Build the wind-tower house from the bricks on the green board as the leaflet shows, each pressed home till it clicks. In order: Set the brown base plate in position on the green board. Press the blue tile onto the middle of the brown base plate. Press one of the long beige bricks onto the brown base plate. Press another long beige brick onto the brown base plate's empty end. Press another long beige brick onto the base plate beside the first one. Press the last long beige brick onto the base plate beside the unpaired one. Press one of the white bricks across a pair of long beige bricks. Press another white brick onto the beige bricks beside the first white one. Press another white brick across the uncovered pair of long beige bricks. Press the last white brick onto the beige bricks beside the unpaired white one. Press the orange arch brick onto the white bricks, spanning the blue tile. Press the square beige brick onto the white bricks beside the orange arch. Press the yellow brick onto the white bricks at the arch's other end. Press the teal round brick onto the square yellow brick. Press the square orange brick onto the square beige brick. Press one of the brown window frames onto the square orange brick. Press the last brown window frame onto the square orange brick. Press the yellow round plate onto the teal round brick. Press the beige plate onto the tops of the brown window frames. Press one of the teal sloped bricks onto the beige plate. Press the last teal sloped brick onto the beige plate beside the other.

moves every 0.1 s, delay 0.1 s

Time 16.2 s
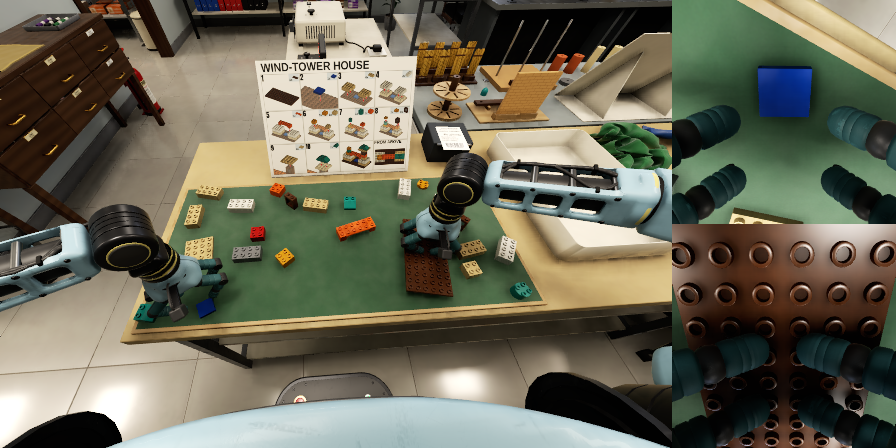C554 R551628325500600500401500514012t519486609i519514609m481515609r481484609e612551284 L430626294500600500415500448040t519528613i519472613m481472613r481528613e374555245 E496554

R462489485500541501500t500507495i500489491m500489493r500512492e481493520
R453493481500550501500t500508495i500487490m500488492r500513491
R448498479500556501500
R445502478500559501500
R447506479500558501500
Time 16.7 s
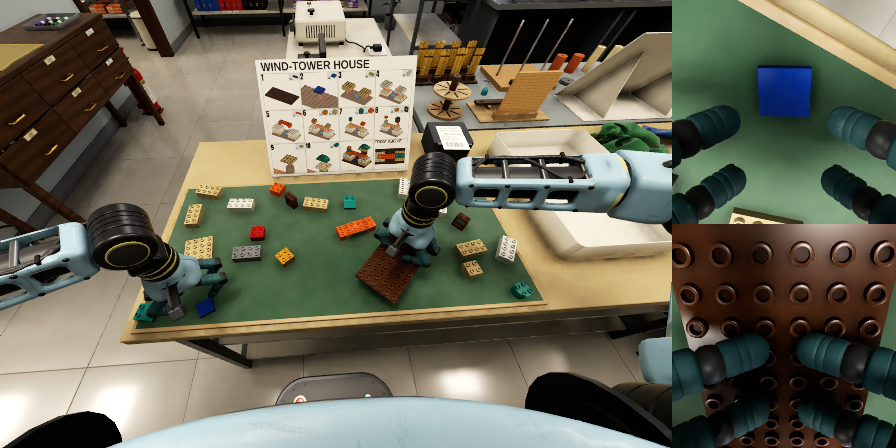C554 R535624319500600501427500568012t519486609i519514609m481515609r481485609e605549291 L430626295500600500415500448040t519528613i519472613m481472613r481528613e374555245 E496554

R451509480500553501500e463508526
R458511483500545501500e466507522
R467513486500536502500e470508516
R477514490500525502500
R487515493500516501500
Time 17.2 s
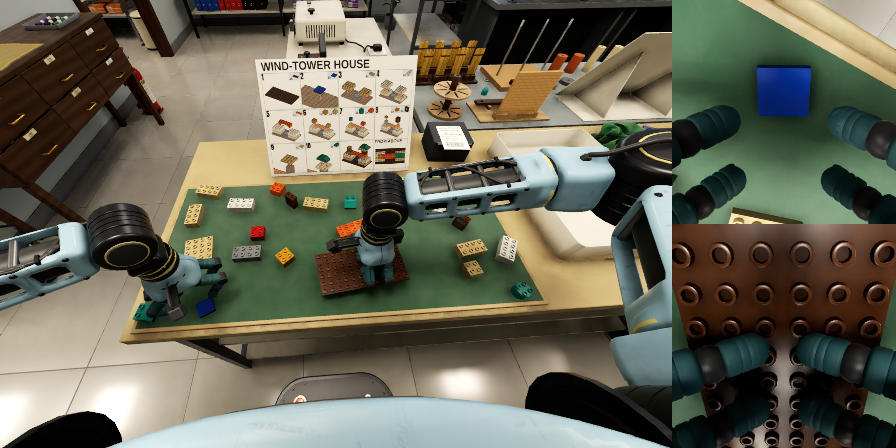C554 R518628312500600500483500599012t519486609i519514609m481515609r481485609e591551301 L430626294500600500415500448040t519528613i519472613m481472613r481528613e374555245 E496554

R494512496
R498509498
hold
hold
hold
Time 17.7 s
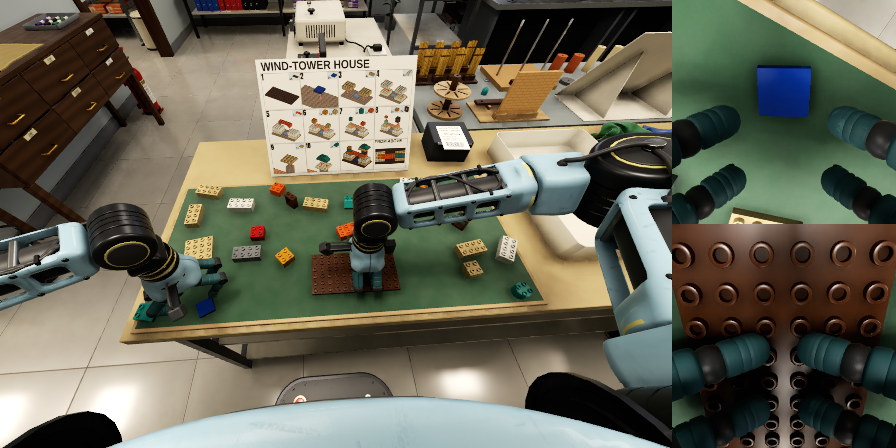C554 R515632311500600500493500600012t519486609i519514609m481515609r481485609e587554303 L430626294500600500415500448040t519528613i519472613m481472613r481528613e374555245 E496554

R500501499 L502506499
L502512499
L502517499
L501518499501501500500
L501516499
L501512499
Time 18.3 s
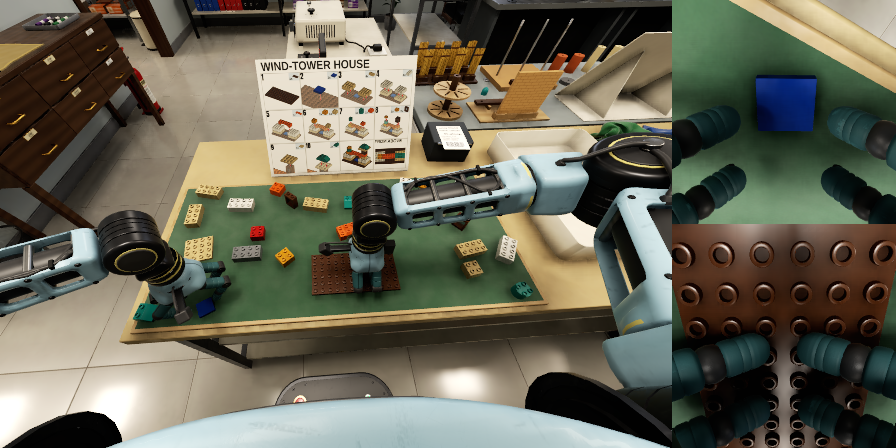C554 R515632311501600500493500600012t519486609i519514609m481515609r481485609e587554303 L430630294500600500415500448041t519528613i519472613m481472613r481528613e374556246 E496554

L501508499
L500505499
hold
hold
Lt500501500
Ri500487488m500487491
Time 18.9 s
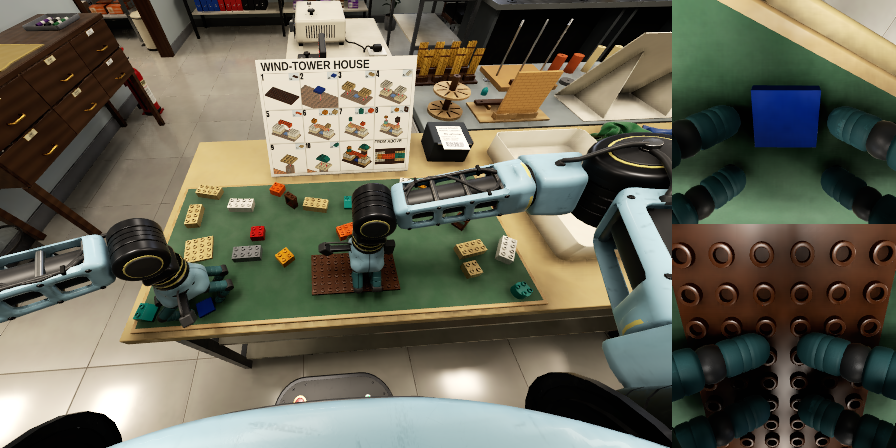C554 R515632311501600500493500600012t519486609i519514609m481515609r481485609e587554303 L430633295500600500414500448040t519528612i519472613m481472613r481528613e374557247 E496554

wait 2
L500501499t500491497i500509497m500509497r500491497
hold
Li500509497m500508497
Lt500493499i500507498m500507498r500493498
Lt500499499i500501499m500506499r500494499
Lt500499499i500502498m500504499r500496499
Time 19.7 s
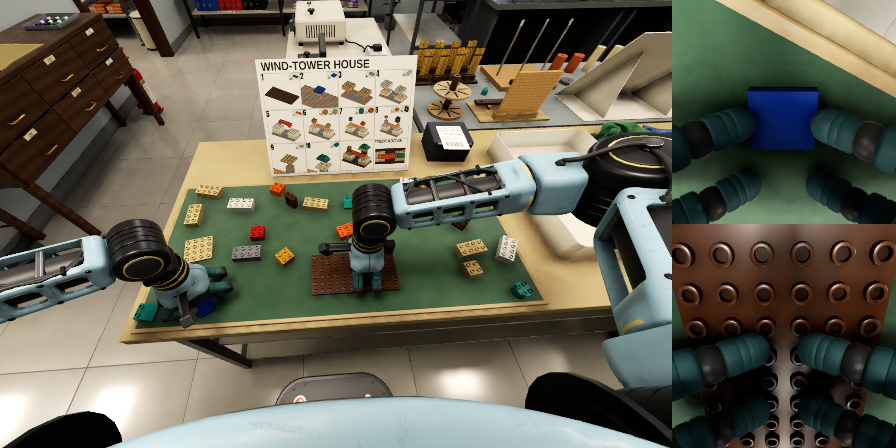C554 R515632311501600500493500600012t519486609i519514609m481515609r481485609e587554303 L430634294500600500414500448024t519519610i519479610m481481610r481519610e374557246 E496554

Lt500498498i500504497m500502498r500498498
Lt500496498i500506497m500502498r500498498
hold
Lm500502499r500498499
Rt500506497i500489491m500490494r500510494 Lt500497499i500505498m500502499r500498499
Rt500502499i500496497m500496498r500504498 Lt500496499i500506498m500503499r500497499
R500500499t500499500i500501500m500501500r500499500 Lt500496498i500507497m500503498r500497498
R500496499
R501493499
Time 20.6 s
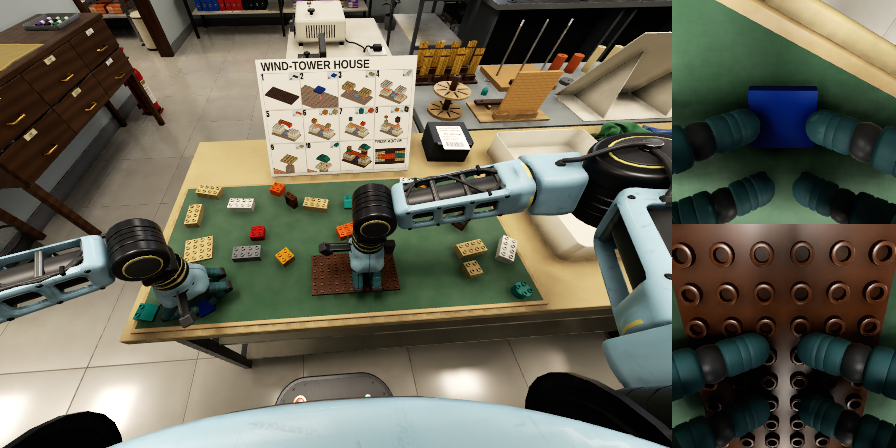C554 R515632311501600500493500600012t519486609i519514609m481515609r481485609e587554303 L430633294500600500414500448020t519518608i519481608m481488606r481512606e374557246 E496554

R501489499m500499500r500501500
R501489499
R500491499
hold
hold
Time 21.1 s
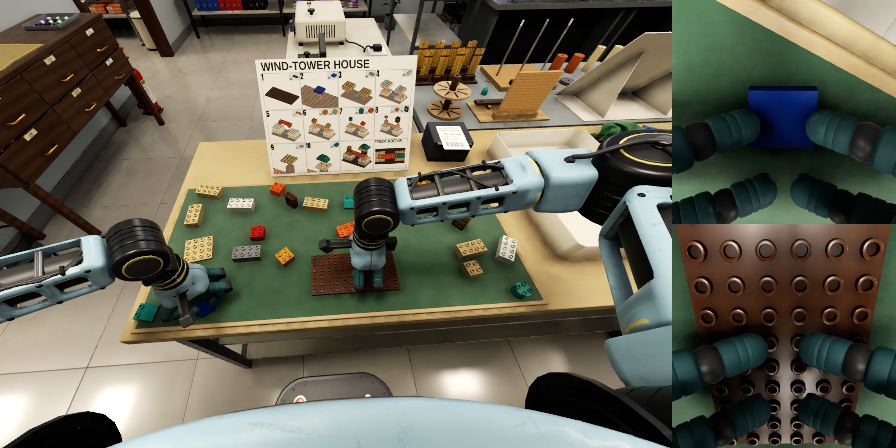C554 R515629311500600500493500600014t519485609i519515609m481515609r481485609e588553303 L430633294500600500414500448020t519518608i519481608m481489606r481511605e374557246 E496554

hold
hold
R501495502 L501500499
R503489505 L501499499
R505483514500502500500
R508479525500503500500 L501498499
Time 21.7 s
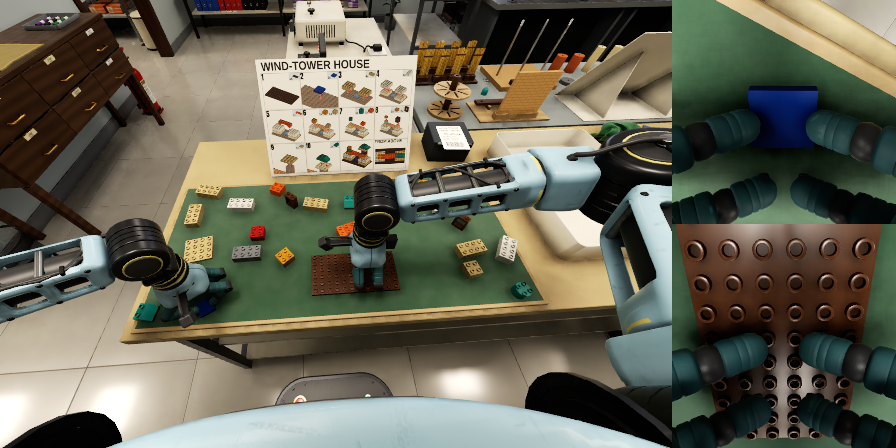C554 R515627312500600500493500600014t519485609i519515609m481515609r481485609e588552303 L430633294500600500414500448020t519518608i519481608m481489605r481511605e374557246 E496554

R512477538500504500500
R515476550500505500500e503488498 L500497500
R518478557500505500500 L500494500t500496499i500506498m500502500r500498500
R519479562500506500500 L501490500
R519482562501506500500 L504485500t500502502i500498503m500498503r500502503
